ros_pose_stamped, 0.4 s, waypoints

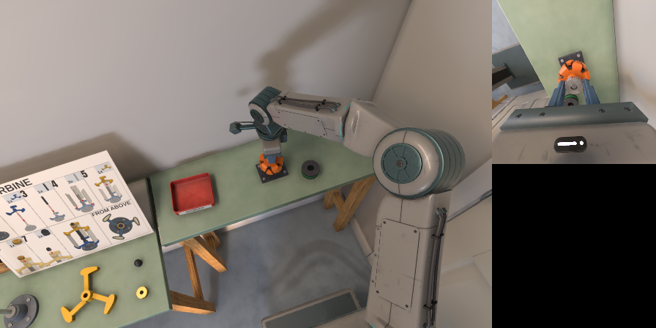R 626 1 112, 0 1 -100, 98 -21 0, 33. Base. Camera 198 123 907, 47 -5 -88, -30 -95 -11
pose: {position: {x: 0.6260, y: 0.0010, z: 0.1121}, orientation: {x: -0.777, y: -0.629, z: -0.002, w: 0.003}}
gripper: {position: 0.0333}
base: {forward: 0.0000, left: 0.0000, turn_left: 0.000}

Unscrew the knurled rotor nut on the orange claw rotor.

pose: {position: {x: 0.6262, y: 0.0001, z: 0.1161}, orientation: {x: -0.418, y: -0.908, z: -0.008, w: -0.005}}
gripper: {position: 0.0000}
base: {forward: 0.0000, left: 0.0000, turn_left: -0.001}
